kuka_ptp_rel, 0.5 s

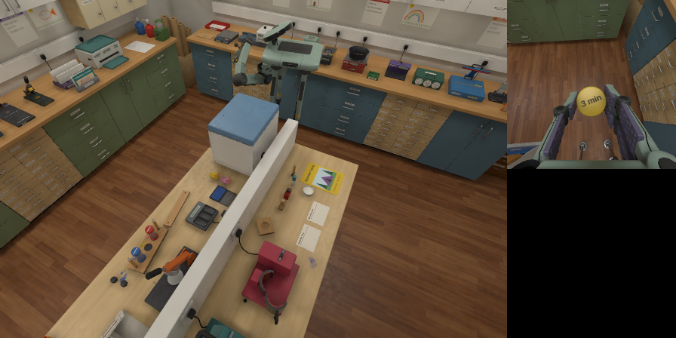R joints -71 106 29 138 65 98 -65, 517 -50 236, 56 -15 -81, -26 -96 0, 42. Torso joints 590. Base. Camera -258 2060 1384, 17 -62 -77, -96 -28 1

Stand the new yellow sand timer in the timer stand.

PTP_REL {A1 -0.04, A2 -0.09, A3 -0.02, A4 0.00, A5 0.01, A6 0.03, A7 0.07}
GRIP(32.5)
SET_base({forward 64.5, left -6.2, turn_left 3.87})
